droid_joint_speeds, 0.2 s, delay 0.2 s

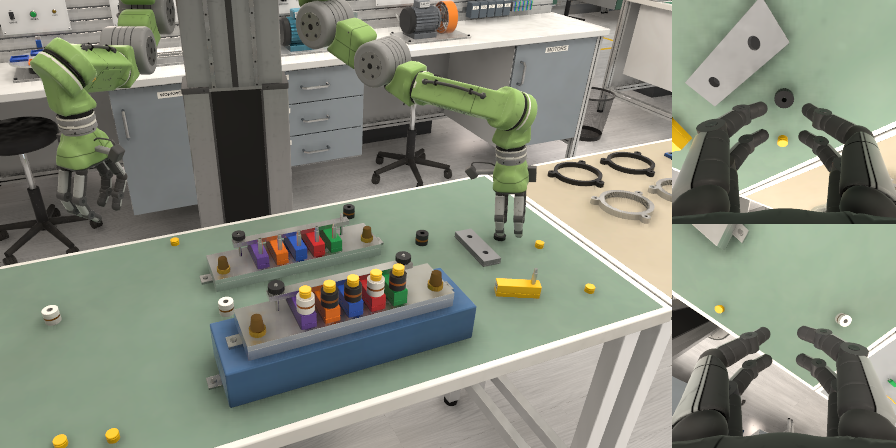R joints 11 -29 92 44 51 -135 76, 463 -269 163, 0 1 -100, 80 -60 0, 29, tips 18 -22 146, 18 23 146, -18 22 146, -18 -23 146. L joints 40 7 51 31 27 -97 -40, 475 543 42, 7 13 -99, -86 50 0, 38, tips 18 27 147, 18 -27 147, -18 -26 147, -18 26 146. Torso joints 771. Base. Camera 1433 -18 680, -84 16 -52, 19 98 0

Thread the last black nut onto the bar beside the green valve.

[0.00, 0.00, 0.00, 0.00, 0.00, 0.00, 0.00, 0.77, 0.000, 0.000, 0.000, 0.000, 0.000, 0.000, 0.000, 0.000, 0.000, 0.000, 0.000, 0.000, 0.00, 0.03, -0.08, -0.02, -0.04, 0.09, -0.04, 0.70, 0.000, 0.000, 0.000, 0.000, 0.000, 0.000, 0.000, 0.000, 0.000, 0.000, 0.000, 0.000, 0.000, 0.000, 0.000, 0.00]
